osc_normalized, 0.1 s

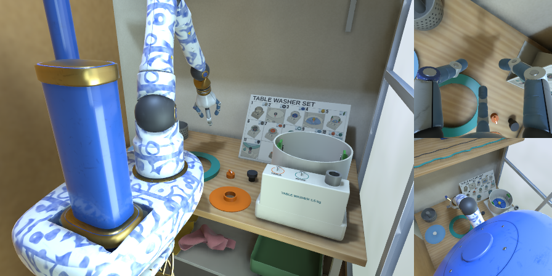R 544 70 180, 46 6 -89, -1 -100 -7, 60, tips 0 -38 147, 33 19 147, -33 19 147. Base. Camera -499 -418 569, 83 40 -39, 43 -90 0

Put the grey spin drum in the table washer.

[0.048, 0.168, -0.034, 0.037, 0.002, 0.009, 0.15, 0.000, 0.000, 0.000, 0.000, 0.000, 0.000, 0.000, 0.000, 0.000, 0.000, 0.000, 0.000]
